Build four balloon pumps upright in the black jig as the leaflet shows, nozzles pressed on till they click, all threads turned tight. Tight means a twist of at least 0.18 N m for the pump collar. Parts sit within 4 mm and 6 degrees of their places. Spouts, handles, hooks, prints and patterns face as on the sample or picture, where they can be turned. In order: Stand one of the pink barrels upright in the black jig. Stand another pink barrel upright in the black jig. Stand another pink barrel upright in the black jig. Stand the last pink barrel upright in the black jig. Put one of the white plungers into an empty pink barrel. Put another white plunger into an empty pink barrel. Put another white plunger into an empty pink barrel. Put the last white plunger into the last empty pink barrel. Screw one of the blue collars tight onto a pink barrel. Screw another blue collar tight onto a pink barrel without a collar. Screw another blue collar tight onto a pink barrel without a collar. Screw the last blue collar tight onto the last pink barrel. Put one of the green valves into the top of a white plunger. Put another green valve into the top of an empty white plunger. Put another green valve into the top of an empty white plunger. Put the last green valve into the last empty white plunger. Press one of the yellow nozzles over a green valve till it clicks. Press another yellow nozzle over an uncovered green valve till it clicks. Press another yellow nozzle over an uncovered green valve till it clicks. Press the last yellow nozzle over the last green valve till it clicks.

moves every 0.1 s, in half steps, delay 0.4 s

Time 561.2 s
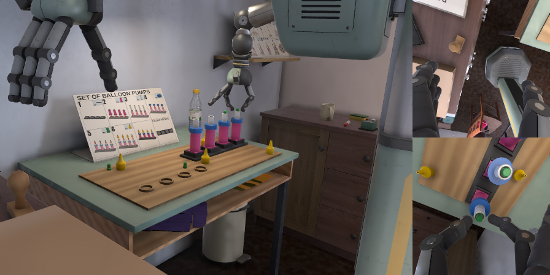C515 R530561589498600500401498516024t500476645i523600631m500518647r477601630e594459565 L454520379500600500547500588126t500576645i523426647m500426647r477426647e472436310

hold
hold
hold
R501488497500498500500
R497474495
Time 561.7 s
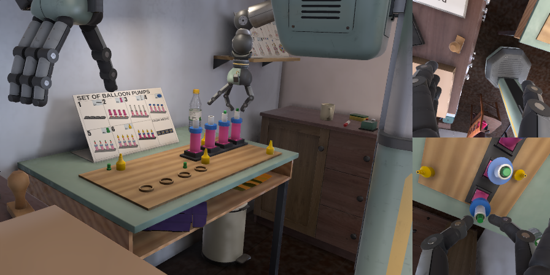C515 R530561589498600500401498516022t500479644i523603629m500519647r477603629e594459565 L454520379500600500547500588126t500576645i523426647m500426647r477426647e472436310

R486458485500490500500
R471448472500482500500
R452452457500472500500
R438464446500464500500
R432480440500460500500e445482505
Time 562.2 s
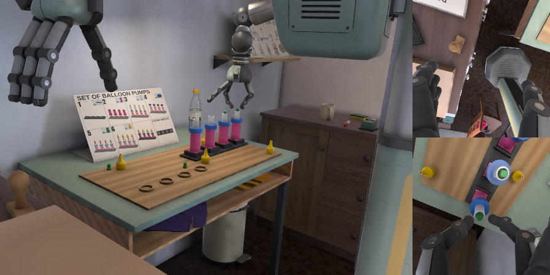C515 R530558588498600499401498514022t500479644i523603629m500519647r477603629e594458565 L454520379500600500547500588126t500576645i523426647m500426647r477426647e472436310

R431492438500458500500e435482503
R431500438500458500500e431484501
R434506439500458500500
R432506440500458500500
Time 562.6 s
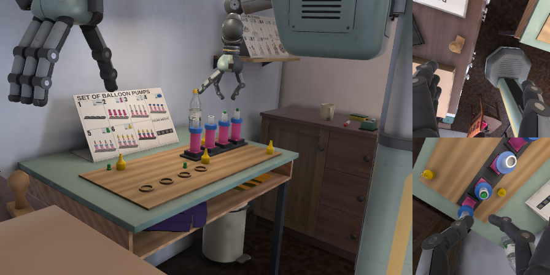C515 R518549579498600499400498491022t500479644i523603629m500519647r477603629e589455565 L454520379500600500547500588126t500576645i523426647m500426647r477426647e472436310

R431510438500458500500
R430514441501460502500
R433516442501460502500
R433516442500460500500
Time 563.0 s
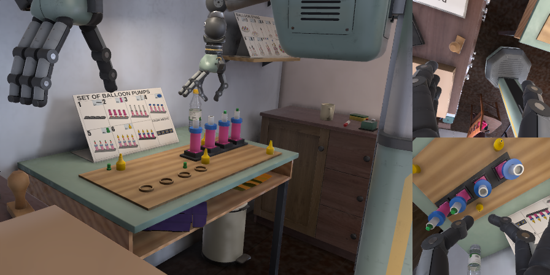C515 R503549565499600499409499459022t500479644i523603629m500519647r477603629e575452565 L454520379500600500547500588126t500576645i523426647m500426647r477426647e472437310

R432518440498458501500e414500471
R432520440499458503500
R433520442501460502500
R434522443501460502500
